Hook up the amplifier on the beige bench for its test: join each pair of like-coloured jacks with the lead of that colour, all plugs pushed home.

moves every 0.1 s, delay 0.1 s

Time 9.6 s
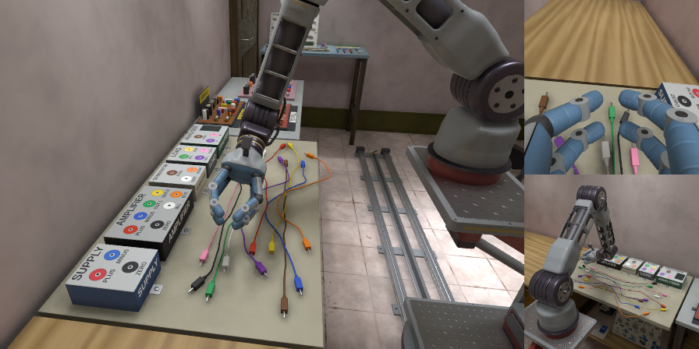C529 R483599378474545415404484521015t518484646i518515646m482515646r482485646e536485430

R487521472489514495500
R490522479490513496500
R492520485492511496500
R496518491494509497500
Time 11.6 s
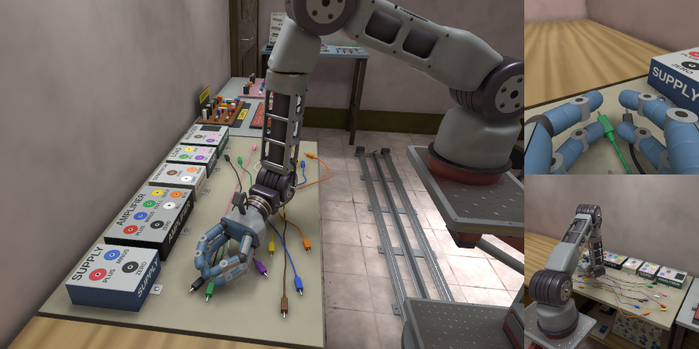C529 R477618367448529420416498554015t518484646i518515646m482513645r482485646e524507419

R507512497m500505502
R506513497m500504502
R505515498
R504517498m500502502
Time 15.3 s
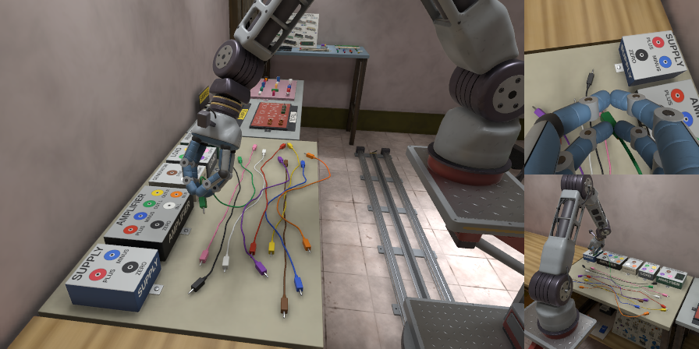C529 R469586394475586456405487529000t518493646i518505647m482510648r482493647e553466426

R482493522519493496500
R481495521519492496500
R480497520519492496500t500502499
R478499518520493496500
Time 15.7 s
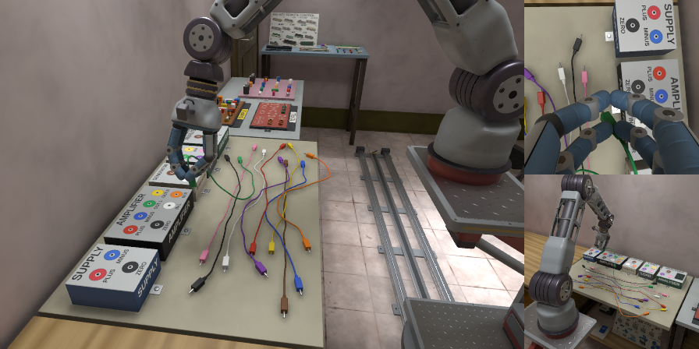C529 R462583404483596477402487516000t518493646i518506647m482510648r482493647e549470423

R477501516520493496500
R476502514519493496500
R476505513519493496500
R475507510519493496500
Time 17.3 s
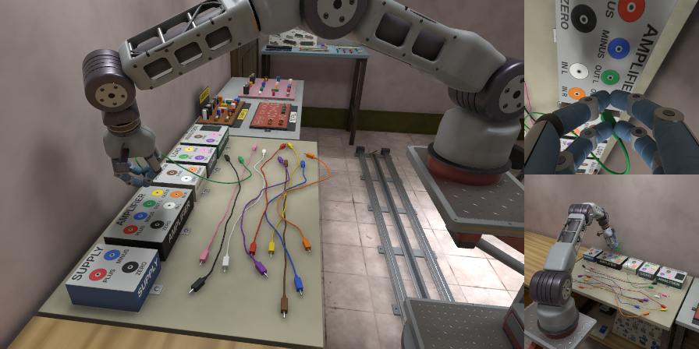C529 R435593414495592538401500487000t518492646i518505647m482510648r482494647e526506409

R510497499496502502500
R514495499494504503500
R516497498492505504500
R518496497490506505500
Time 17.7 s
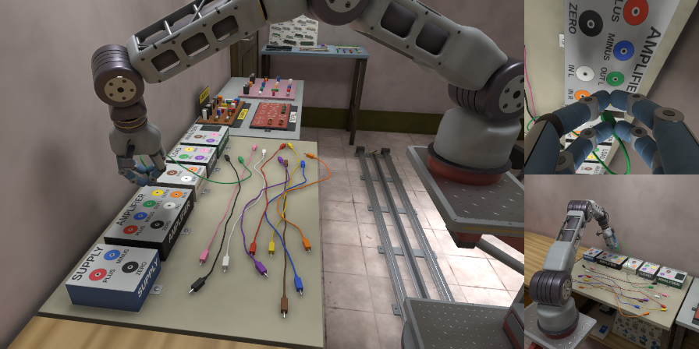C529 R439592413493594533401496491000t518492646i518505647m482510648r482494647e530497411

R519497497489507505500
R519498498488508505500
R520499497486509506500
R520500497485510507500t500502498
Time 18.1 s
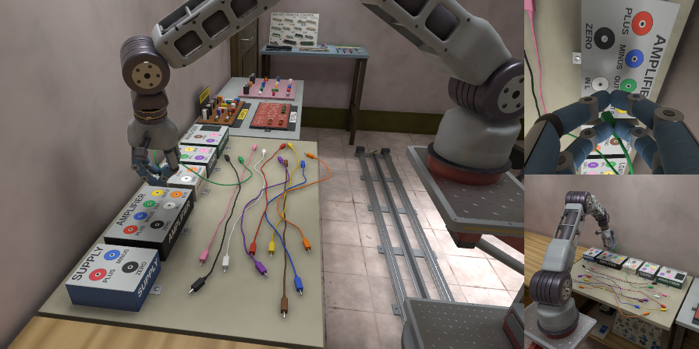C529 R447591412489598519401488502000t518492646i518505647m482510648r482494647e537484415

R519501498484511507500
R517503498484510507500
R516503498484510508500i500497498
R516505498484510508500
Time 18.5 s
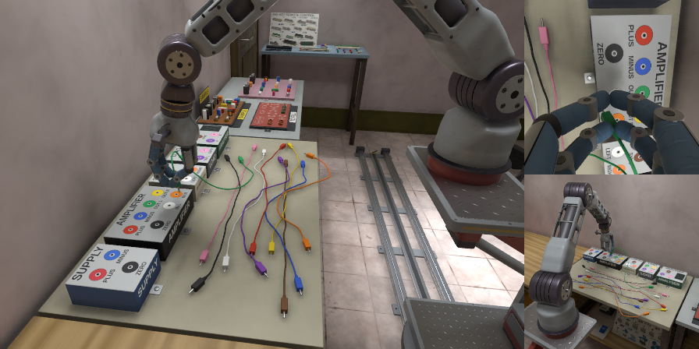C529 R454592410480598499404480520000t518492646i518505646m482510648r482494647e544475421

R515505498484510507500
R513506499485510507500
R512506499485509507500
R510507500486508506500
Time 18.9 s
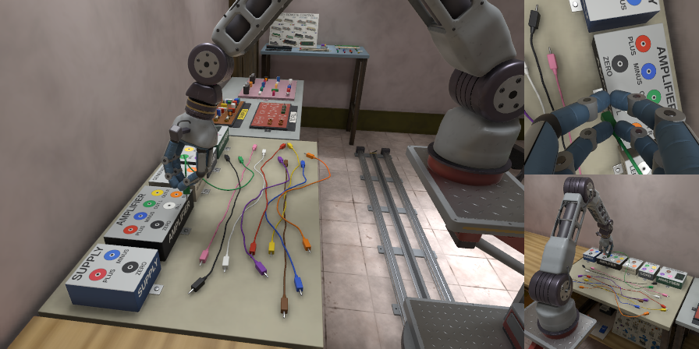C529 R459594409468593482410476538000t518492645i518505646m482510648r482494647e548470425

R508507500488508506500
R507506499489507505500
R507506499489507505500
R506507499488507505500
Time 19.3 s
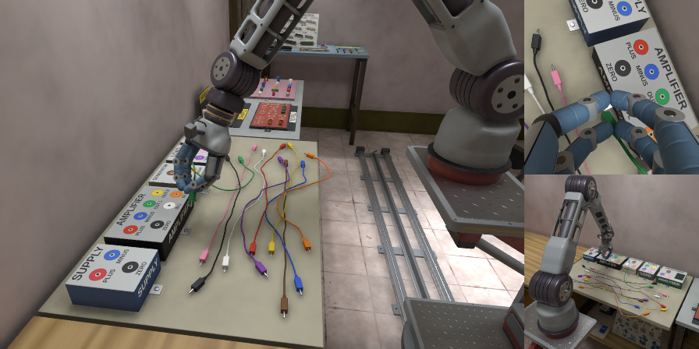C529 R463597409459586471417477551000t518492645i518505646m482510648r482494647e549470428

R507508500488507506500
R507509501487508507500
R507511501486510507500
R506513501485511508500
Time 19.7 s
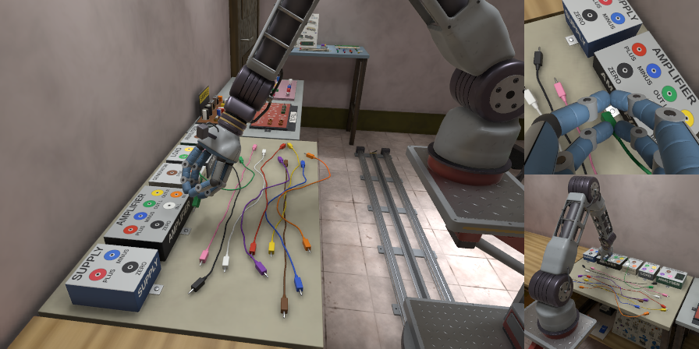C529 R466600408448576462425481563000t518492645i518505646m482510648r482494647e546472431

R505514502484511508500
R505516502484510508500
R505517502485510507500
R504517501486509507500
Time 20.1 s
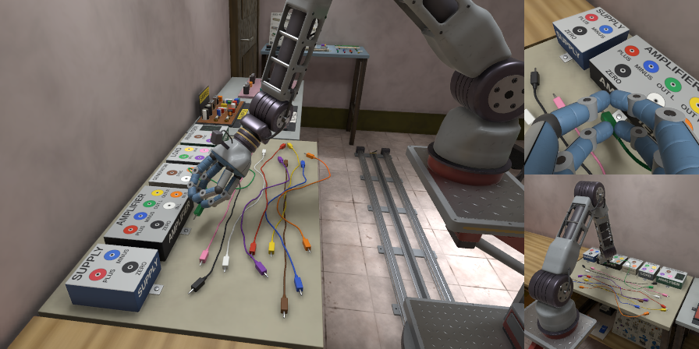C529 R467606408435561455437489577000t518492645i518505646m482510648r482494647e540480435

R502516501487508507500
R501516502489507506500
R501515502491506505500
R501517500494504503500
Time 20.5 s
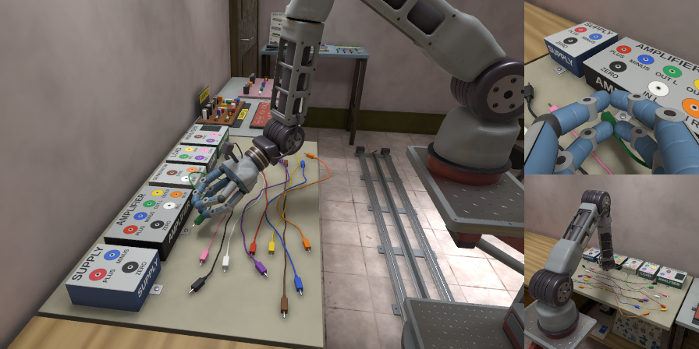C529 R468612409425547454446498584000t518492645i518505646m482510648r482494647e532491437

R500519500
R499516500
R499511500
R499506500t500499500i500500499m500495497r500503498
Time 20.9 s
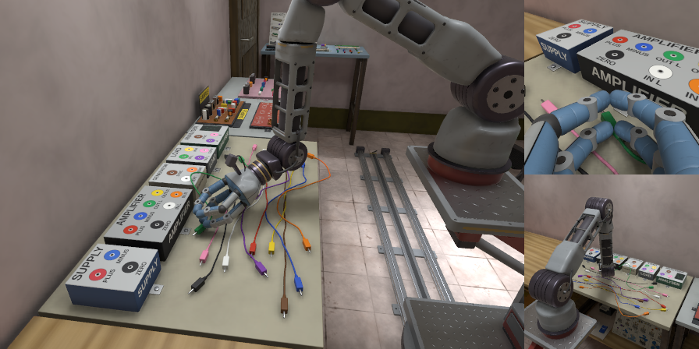C529 R468618409423544454449500586000t518492645i518505646m482510648r482494647e528497437

Rt500495500i500506500m500500498r500497499
Rt500492501i500510501m500504499r500493500
hold
Rt500497501m500506501r500494501
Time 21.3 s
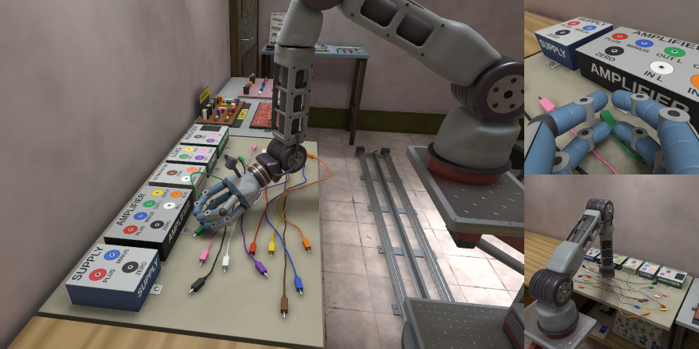C529 R468619409423544454449500586009t518486646i518512646m482511646r482489646e528498437

R500500499m500503500
Rm500501500r500498500
R500499500t500501500i500499500r500501500
R500495500499499500500i500499500r500501500
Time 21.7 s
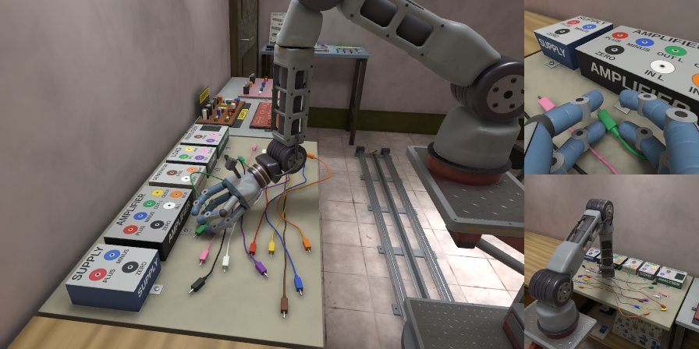C529 R468619409423544454448500586015t518485647i518515647m482515646r482485647e528498437

R500491500499497501500t500501500
R499490501499494502500
R499492501498490502500
R498493501497487502500
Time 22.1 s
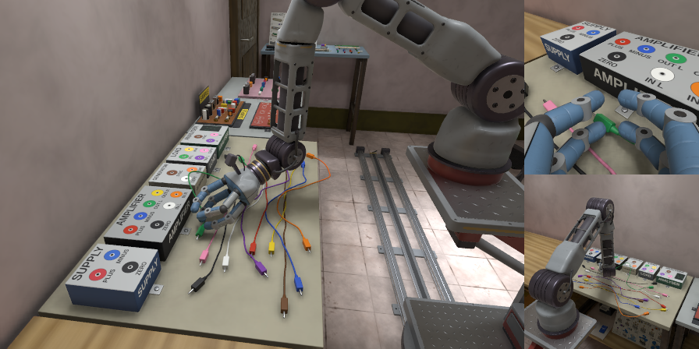C529 R468616409425542449444500583013t518486647i518514647m482514646r482486647e529496440

R498494501496484503500
R498494502496483504500
R498495502496483504500
R498495501497485503500
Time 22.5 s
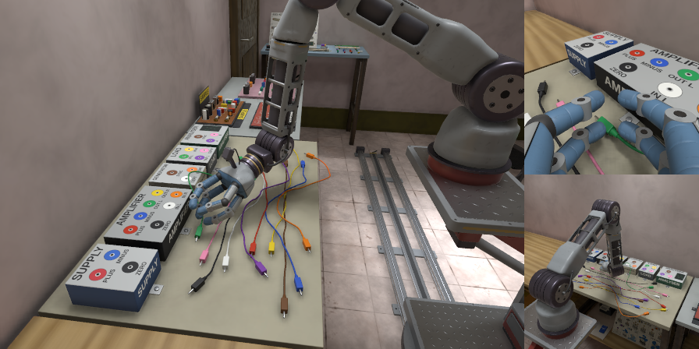C529 R467613409436536432427501568012t518486647i518514647m482514646r482486647e529499448

R498496501498487502500
R498495501498490502500
R498496501498493502500
R498498500499496501500
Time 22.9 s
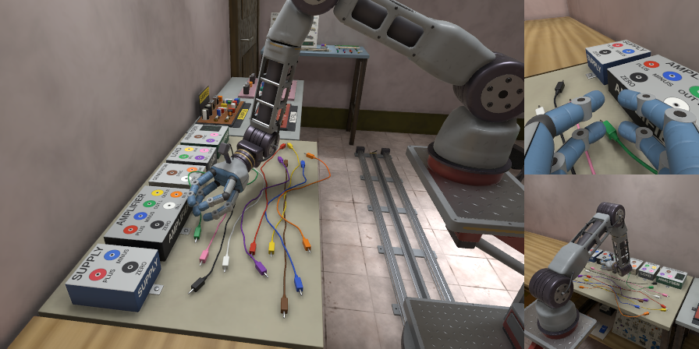C529 R467611409448532421416500555012t518486647i518514647m482514646r482486647e528502452

hold
hold
hold
R500500499501500499500t500498500i500501500m500501500r500498500
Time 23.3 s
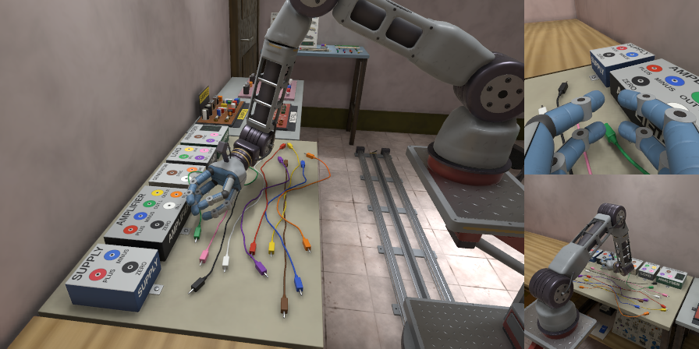C529 R466611409450531419415500553012t518486647i518514647m482514646r482486647e528502452

R499501498503499498500
R498501498505499497500t500499500
R497501498506498497500i500501500
R498501498506498497500
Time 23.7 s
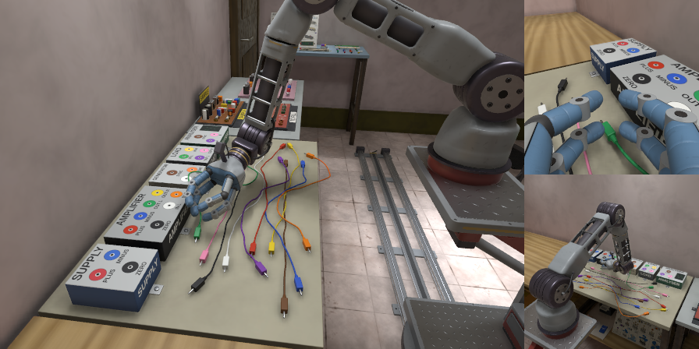C529 R466612409452537421414500552015t518484647i518515647m482515647r482484647e529500451

R498502497507498496500
R499503497507497495500
R498503498507497496500
R498504499506498497500
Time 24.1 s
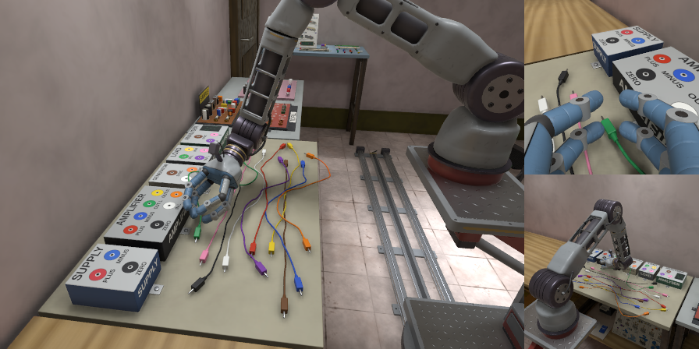C529 R465613408457547423413500549015t518484647i518516647m482515647r482484647e530497448

R498506499506499497500
R499509499
R500511499
R500511500
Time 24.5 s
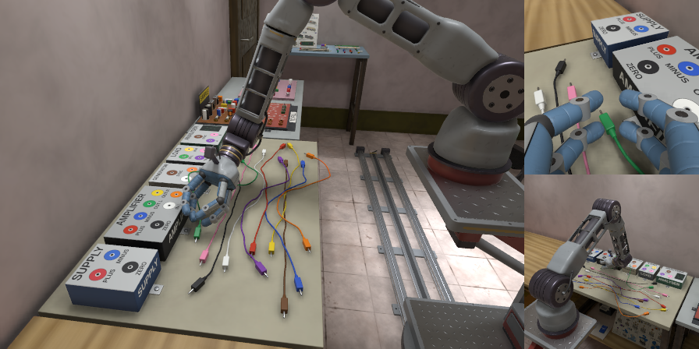C529 R465616407459552425412500548015t518484647i518516647m482515647r482484647e529498447

R500508500
R501505500
R501504500
R501503500
